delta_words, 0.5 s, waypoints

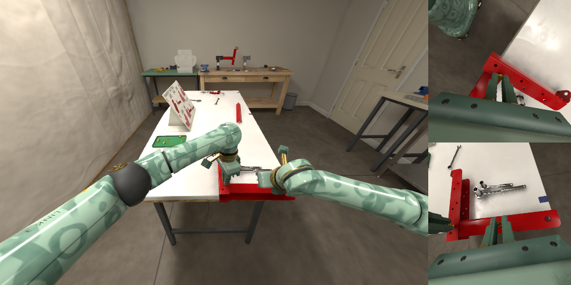R 188 420 359, -5 77 64, 100 -1 8, 11. L 46 443 374, 1 100 0, -35 0 94, 11. Base. Head 0 35. Camera 531, 0 57 82, 100 0 0

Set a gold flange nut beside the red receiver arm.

R right 0 close 11 L down 5 close 10 B500500500
